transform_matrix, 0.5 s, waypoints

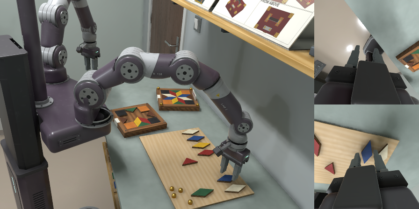R 431 -523 40, 0 0 -100, 8 -100 0, 41. L 325 369 160, 1 0 -100, 30 -95 0, 42. Base. Camera -314 -972 756, 56 67 -48, 79 -61 6
right matrix: 0.996 0.084 0.001 0.431 0.084 -0.996 0.001 -0.523 0.001 -0.001 -1.000 0.040; gripper: 0.041
left matrix: 0.955 0.298 0.012 0.325 0.298 -0.955 -0.001 0.369 0.012 0.004 -1.000 0.160; gripper: 0.042
base: 0.000 0.000 0.000

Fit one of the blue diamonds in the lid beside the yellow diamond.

right matrix: 0.998 0.070 0.001 0.430 0.070 -0.998 0.000 -0.522 0.001 0.000 -1.000 0.024
left matrix: 0.955 0.298 0.012 0.325 0.298 -0.955 -0.001 0.369 0.012 0.005 -1.000 0.160
